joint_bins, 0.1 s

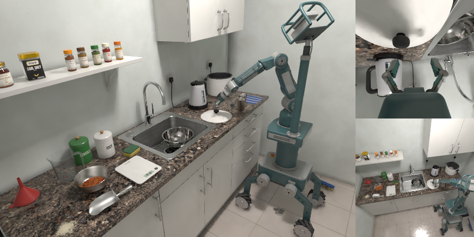R joints -44 16 107 -39 29 69, 465 352 1019, 58 15 -80, -12 99 9, 64. Base. Camera -421 1785 1704, 61 -67 -42, -76 -64 -7

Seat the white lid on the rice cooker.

130 122 137 118 123 127 233 128 128 128
